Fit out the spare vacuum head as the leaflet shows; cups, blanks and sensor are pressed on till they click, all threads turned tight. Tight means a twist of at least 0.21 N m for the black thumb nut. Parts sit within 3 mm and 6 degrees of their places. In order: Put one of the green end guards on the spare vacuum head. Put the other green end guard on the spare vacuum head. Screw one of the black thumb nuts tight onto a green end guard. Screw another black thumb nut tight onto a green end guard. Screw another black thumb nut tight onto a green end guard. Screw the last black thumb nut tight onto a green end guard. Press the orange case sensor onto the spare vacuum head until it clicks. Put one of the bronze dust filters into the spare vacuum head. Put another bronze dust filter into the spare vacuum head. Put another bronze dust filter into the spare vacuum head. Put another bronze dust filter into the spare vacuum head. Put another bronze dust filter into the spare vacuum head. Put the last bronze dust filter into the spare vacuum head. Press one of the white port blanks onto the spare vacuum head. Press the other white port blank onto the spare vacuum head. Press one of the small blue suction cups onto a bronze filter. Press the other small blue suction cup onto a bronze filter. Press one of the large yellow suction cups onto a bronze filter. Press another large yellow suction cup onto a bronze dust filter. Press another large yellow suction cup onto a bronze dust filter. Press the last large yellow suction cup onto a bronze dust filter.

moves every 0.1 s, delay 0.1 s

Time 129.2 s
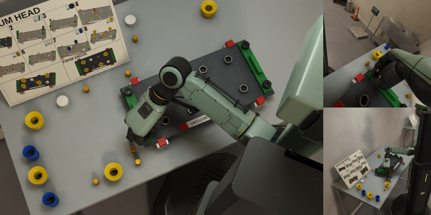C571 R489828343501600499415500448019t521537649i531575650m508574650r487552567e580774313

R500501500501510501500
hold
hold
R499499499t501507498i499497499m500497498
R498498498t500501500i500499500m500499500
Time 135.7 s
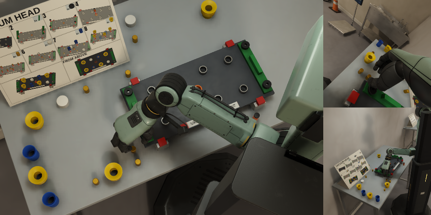C571 R480828338500600500410500456027t531537648i531583650m508583650r487549580e579774315

R501500514t490496500
R506501513t488492501
R512501508t488488502
R516501502t491484503
R519501498t497483503
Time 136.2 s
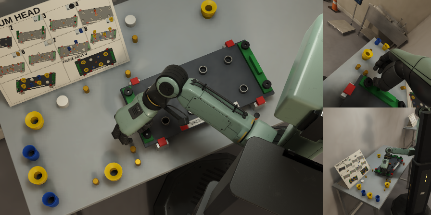C571 R482828343500600500410500456026t513537647i531583650m508583650r487549580e579774314

R520502496t502485503
R514502496t506489502
Rt506497501
Rt505504500
R500500501t503507499
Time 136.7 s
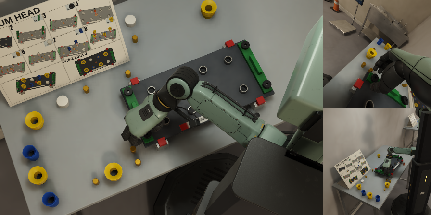C571 R488828342500600500410500456040t518524649i531583650m508583650r487549580e583774311

Rt502506499
R500500498
R499500495
R498500494t501502500
R497500494t502504500
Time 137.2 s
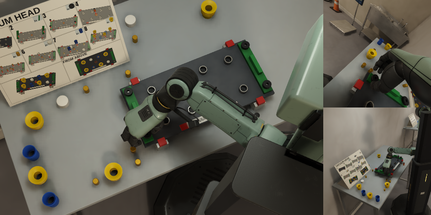C571 R487828341500600500410500456038t517526649i531583650m508583650r487549580e583774311

R497500493t503506500
R497501493t504508499
R497501493t505511499
R496501493t506513498
R495501492t506516498
